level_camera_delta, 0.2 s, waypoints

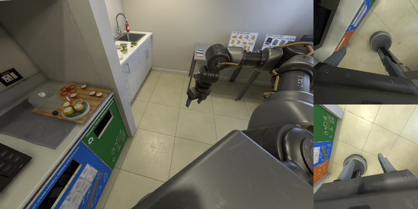R 215 472 466, -5 99 13, 93 0 37, 70. L -438 264 1, 0 100 0, 98 0 21, 110. Base. Head -32 46. Camera 1577, 0 72 69, 100 0 0

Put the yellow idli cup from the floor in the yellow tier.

R499499499500500500500 L499500498500500500500 B449503429
